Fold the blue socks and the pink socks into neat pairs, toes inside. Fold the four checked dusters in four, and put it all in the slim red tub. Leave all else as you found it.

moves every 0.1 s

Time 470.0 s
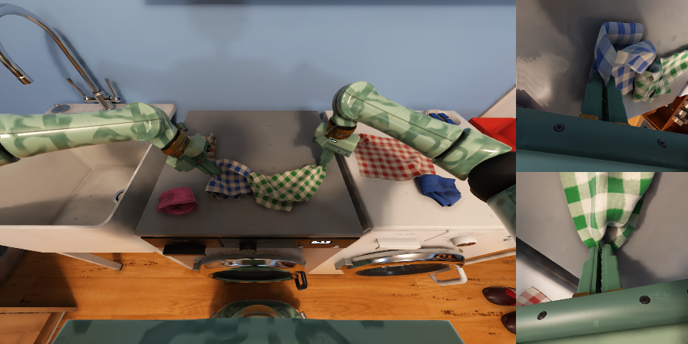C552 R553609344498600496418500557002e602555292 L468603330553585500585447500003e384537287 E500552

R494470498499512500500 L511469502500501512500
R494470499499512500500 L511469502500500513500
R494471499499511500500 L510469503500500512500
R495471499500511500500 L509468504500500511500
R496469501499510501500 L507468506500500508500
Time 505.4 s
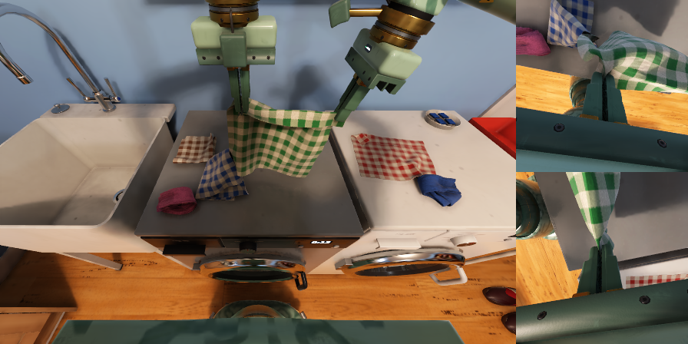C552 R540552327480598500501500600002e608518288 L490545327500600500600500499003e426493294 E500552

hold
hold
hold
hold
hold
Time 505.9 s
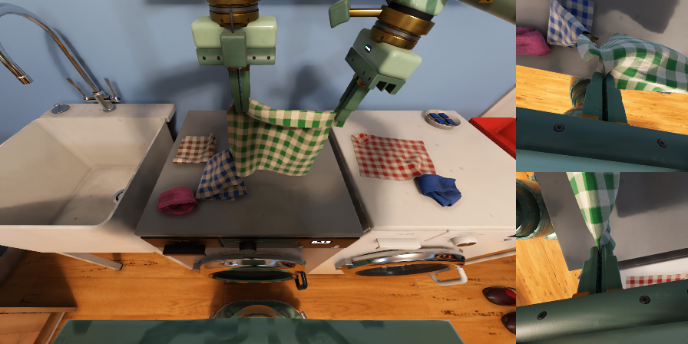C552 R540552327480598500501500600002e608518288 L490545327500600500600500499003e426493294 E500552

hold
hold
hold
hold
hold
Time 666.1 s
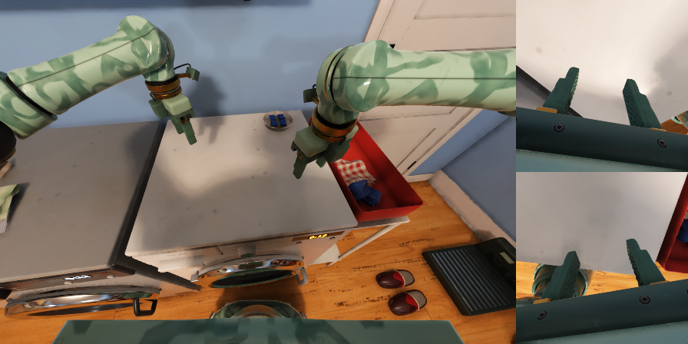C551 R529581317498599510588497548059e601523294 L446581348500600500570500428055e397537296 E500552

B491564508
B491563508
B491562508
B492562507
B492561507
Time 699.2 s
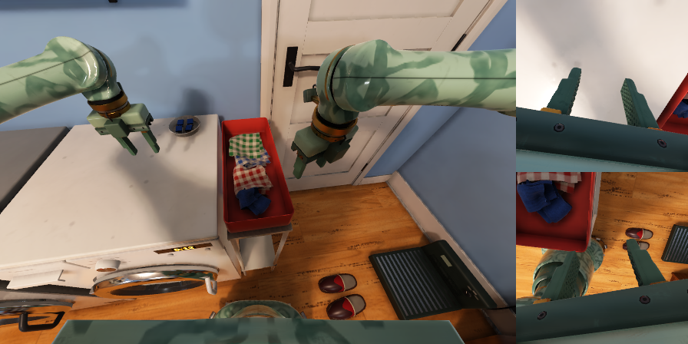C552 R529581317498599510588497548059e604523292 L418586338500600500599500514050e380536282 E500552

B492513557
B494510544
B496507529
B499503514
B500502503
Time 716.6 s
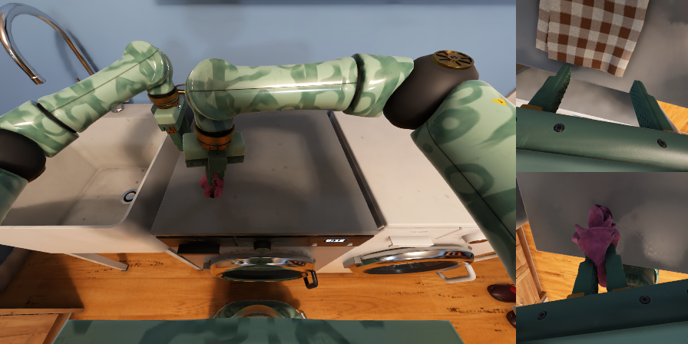C552 R475586312483598495594518529010e554528307 L441592356500600504506504400073e398548296 E500552

R536495504500500498500 L510507497
R536494504 L510507497
R536495504501500498500 L509507497
R536495504 L509507497
R536496504500500498500 L510508497
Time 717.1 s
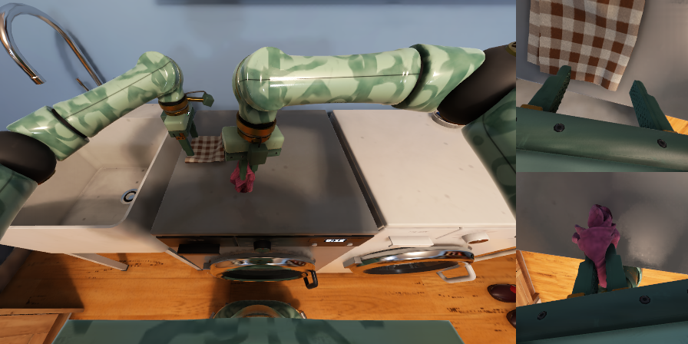C552 R494584314485599496594516529010e572526306 L446596355500600504506504400073e400550297 E500552

R536497505500500497500e529501494 L511510497
R536499504501500497500 L512513496
R535500504501500497500 L512514496
R531499503 L511513497
R526499503500500498500 L509511497
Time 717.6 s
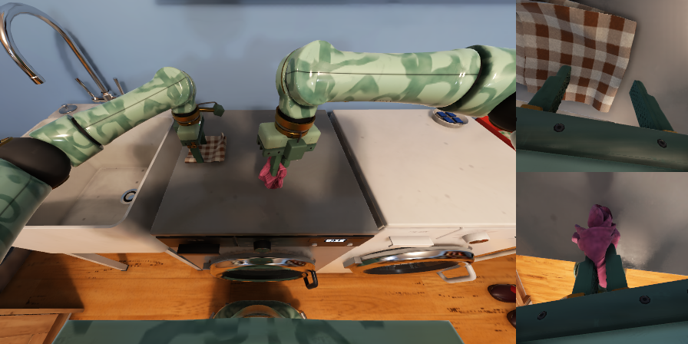C552 R511583317488599497595512529010e587526302 L452602354500600504506504400073e403554298 E500552

R519500502500500498500 L506508498
R513500501 L504505499
L502502499
R502499500501500499500
hold
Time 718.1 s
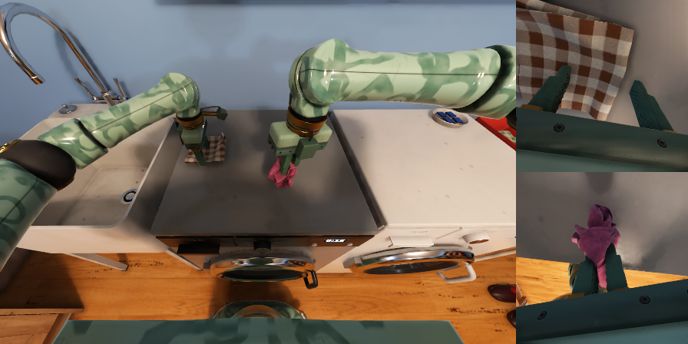C552 R516583317490600497595510529010e592526300 L453604353500600504506504400073e404555298 E500552

hold
hold
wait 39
L500503500
L500506500
L500508500
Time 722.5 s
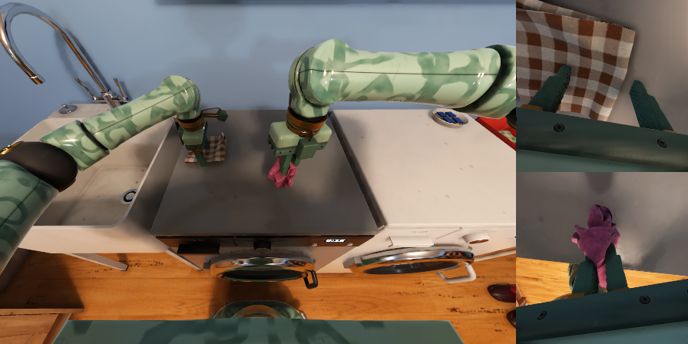C552 R516583317490600497595510529010e592525300 L453606353501600504506504400073e404556298 E500552

L500507500
L500507500
L500507500
hold
hold
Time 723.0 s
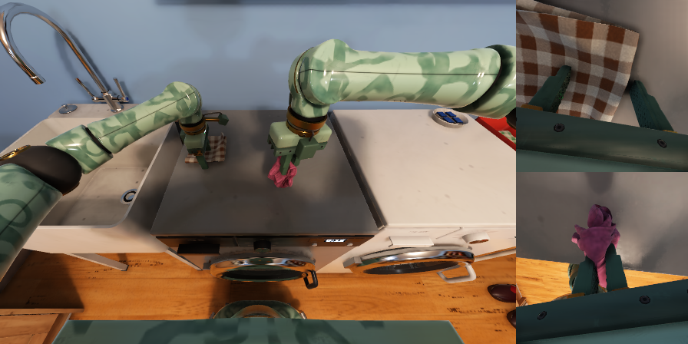C552 R516583317490600497595510529010e592525300 L453609354500600504506504400073e405558297 E500552

hold
L500502500
L500503500
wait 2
L499502501499500500490
L499502503499500500482
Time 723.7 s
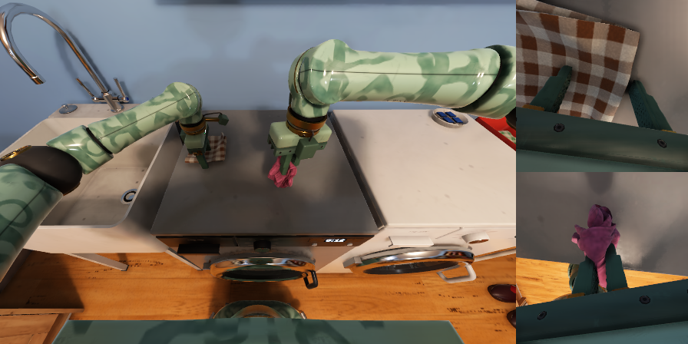C551 R516583317490600497595510529010e591525300 L453609355500600504506504400057e405558298 E500552

L499502505500500500500
L500503505500500500490
R500500500 L500503505500500500500
L500503505501500500490
L499503506
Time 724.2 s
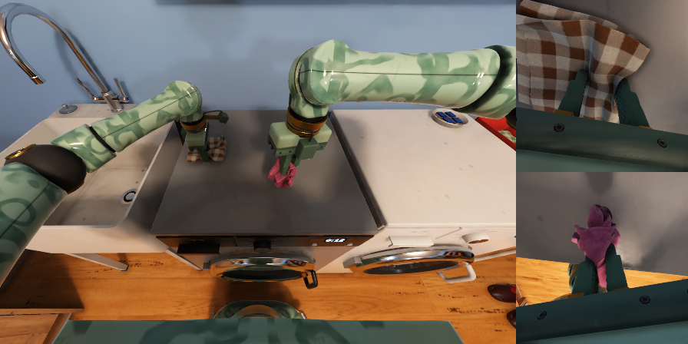C551 R516583317490600497595510529010e591526300 L453609358500600506506506400035e407558298 E500552

L499503505501500500490
L499502505502500500490
L500503504502500500493
L500503504
L500503504501500500492
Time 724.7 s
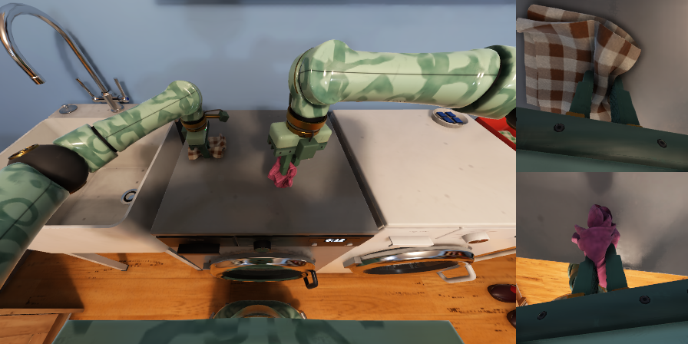C551 R516583317490600498595510529010e591526300 L453609360500600509506509401018e407559299 E500552

L499503505502500500500
L499503504503500500491
L499503503503500500500
L499503503503500500500
L499503503501500500492
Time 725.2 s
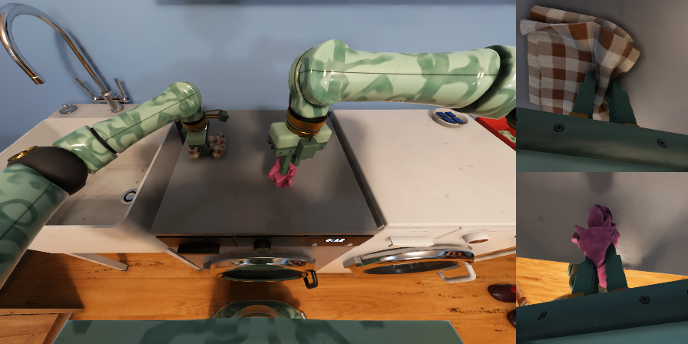C551 R516583317490600497595510529010e591526300 L453609362500599514506514401016e407559298 E500552

hold
L500503501
hold
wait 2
L500501501
L500498501
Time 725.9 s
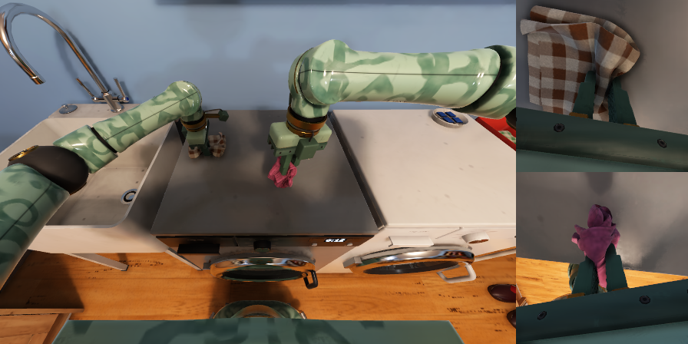C551 R516583317490600497595510529010e592525300 L453609362500599514506514401016e407559298 E500552

L500495502
L500491502
L500489502
L500489502
L500489502
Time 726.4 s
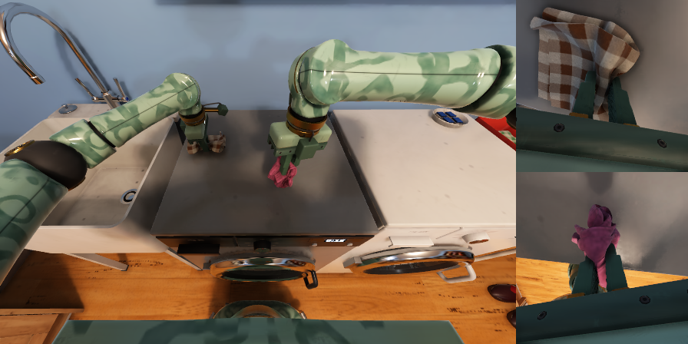C552 R516583317490600497595510529010e592525300 L453605363500599514506514401016e408557299 E500552

L501488502
L501487503
L501486503499500500500
L502485503498500500500
L502486503498500500500
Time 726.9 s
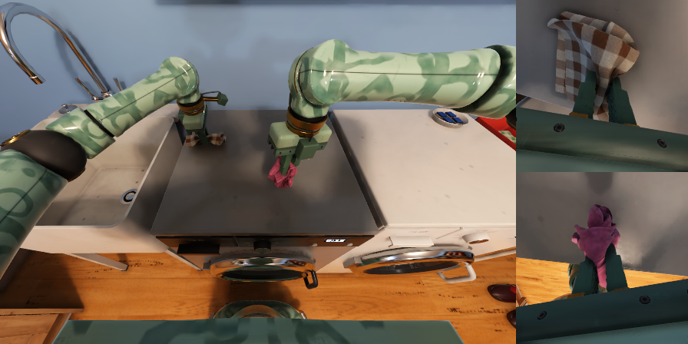C552 R516583317491600497595510529010e592525300 L453598365500599512506512401016e410553301 E500552

L502487503
L502489502499500500500
L501492501
L501494501
L500497500
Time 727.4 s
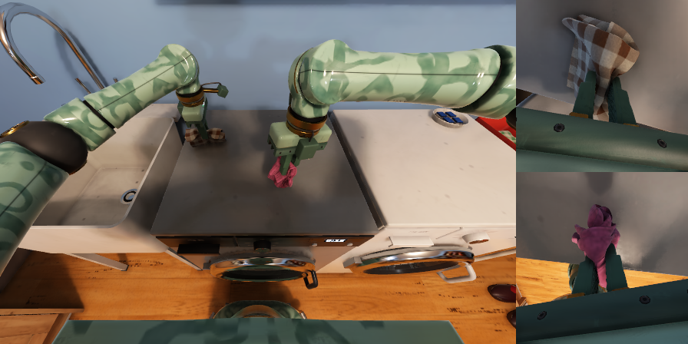C552 R516583317490600497595510529010e592525300 L454593366500599510506510401016e412550302 E500552

hold
hold
hold
L500488498
L500476496
L499471494
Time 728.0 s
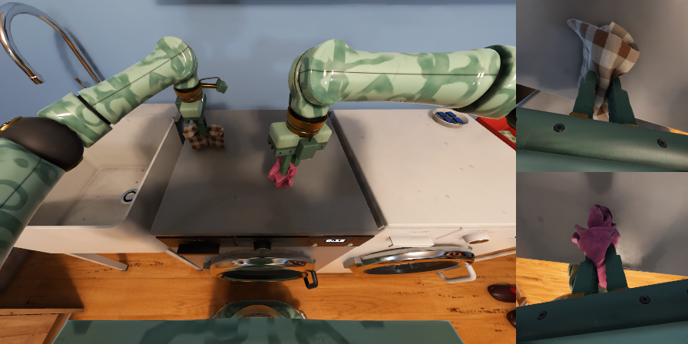C552 R516583317490600497595510529010e592525300 L454589365500599511506511401016e411547302 E500552

L497473491499500500500
L494475488
L493478485
L495486489
hold
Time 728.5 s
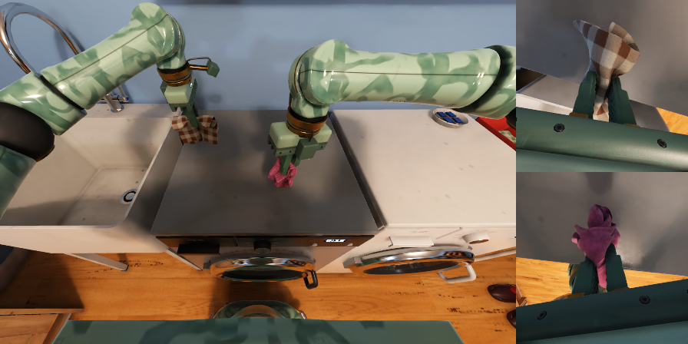C551 R516583317490600497595510529010e592526300 L451577360500599510506510401016e406540301 E500552

hold
hold
hold
hold
hold
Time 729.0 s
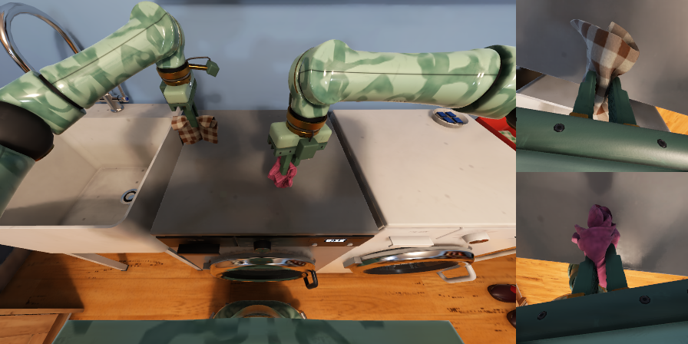C552 R516583317490600497595510529010e592525300 L451577360500600510506510401016e406540301 E500552

hold
hold
B500497500
B500493500
B500489500
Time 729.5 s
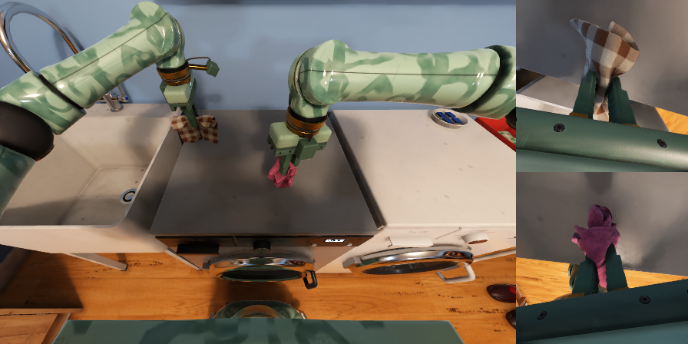C552 R516583317491600497595510529010e592526300 L451577360500600510506510401016e406540301 E500552

L502499499 B500484500
B500479500
B500475500
B500471500
B501467500
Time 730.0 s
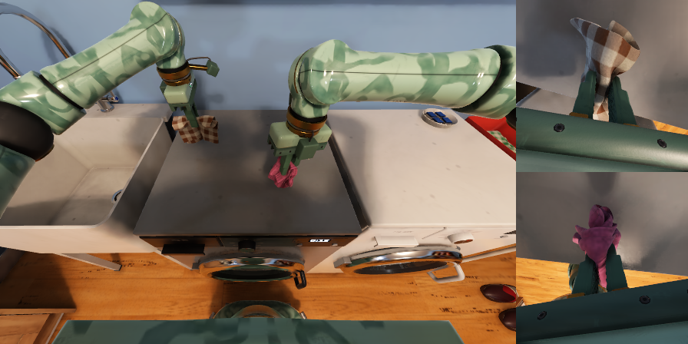C552 R516583317491600497595510529010e593525300 L451577360500600510506510401016e408540301 E500552

B501463500
B500459500
B500455500
B500451499
B501447499
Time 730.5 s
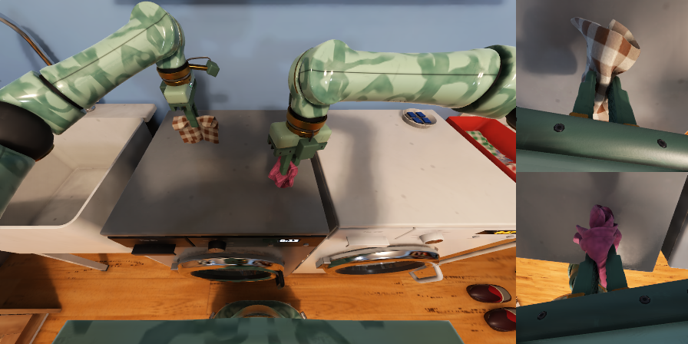C551 R516583317491600497595510529010e595525300 L451577360500600510506510401016e409540301 E500552

B501445500
B501442500
B500440500
B500438500
B500435500
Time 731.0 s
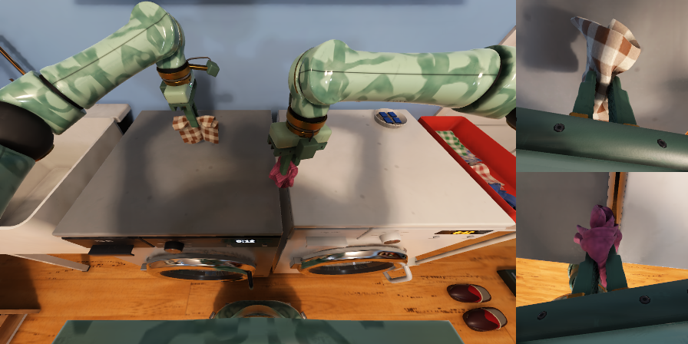C552 R516583317491600497595510529010e592525300 L451577360500600510506510401016e406540301 E500552

B501433500
B501431500
B501430499
B500430499
B500429500
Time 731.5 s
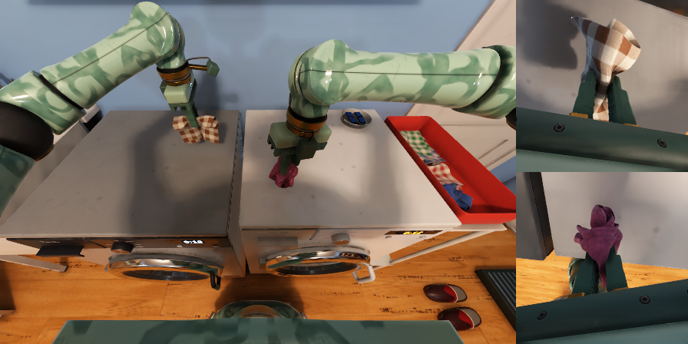C552 R516583317490600497595510529010e592525300 L451577360500600510506510401016e406540301 E500552

B500428500
B501428500
B501429500
B501430500
B500430499
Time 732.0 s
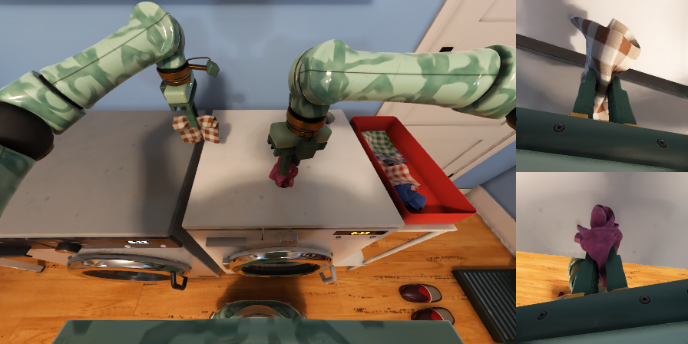C552 R516583317490600497595510529010e595525300 L451577360500600510506510401016e409540301 E500552

B500432499
B501433500
B501434500
B500435500
B500438500
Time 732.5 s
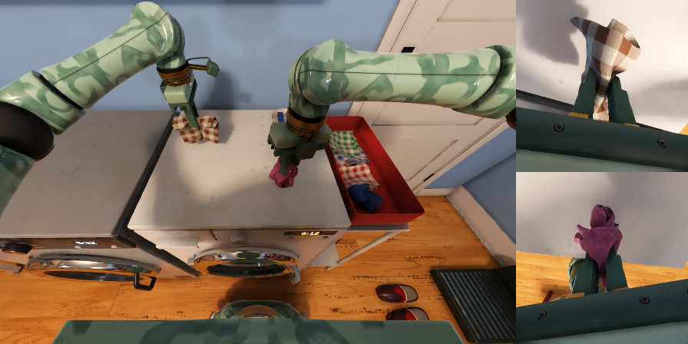C552 R516583317490600497595510529010e591525300 L451577360500600510506510401016e405540301 E500552

B501441500
B501444500
B500446500
B500450499
B500453499
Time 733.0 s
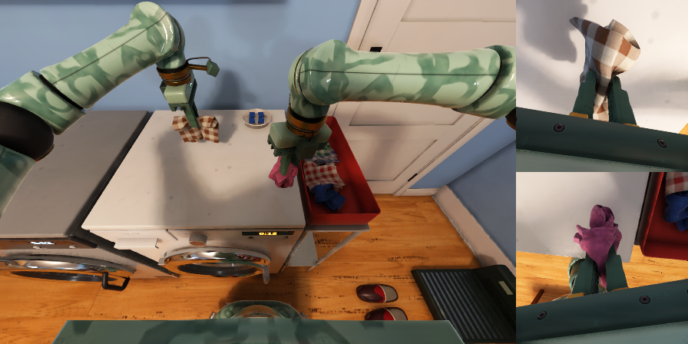C552 R516583317490600497595510529010e591525300 L451577360500600510506510401016e405540301 E500552

B501457500
B501461500
B500465500
B500469500
B500473500
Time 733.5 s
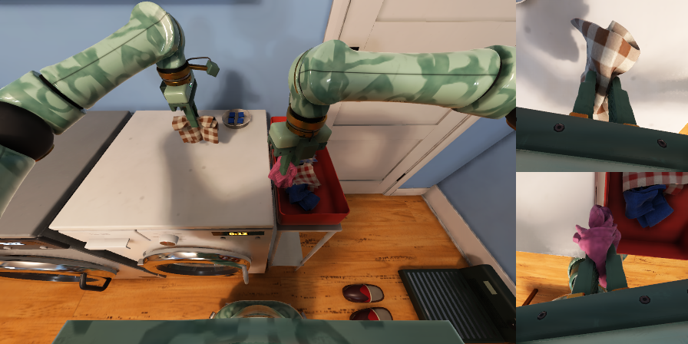C552 R516583317490599497595510529010e593525300 L451577360500600510506510401016e407540301 E500552

B500477500
B500482500
B500487500
B500491500
hold
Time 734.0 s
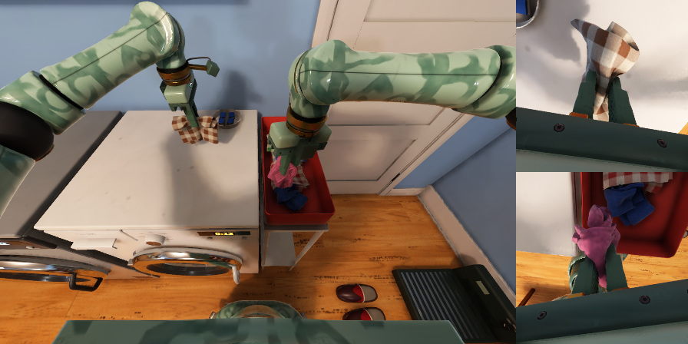C552 R516583317490600497595510529010e592525300 L451577360500600510506510401016e406540301 E500552

B501497494
B503493482
B505486466
B507480451
B508475438
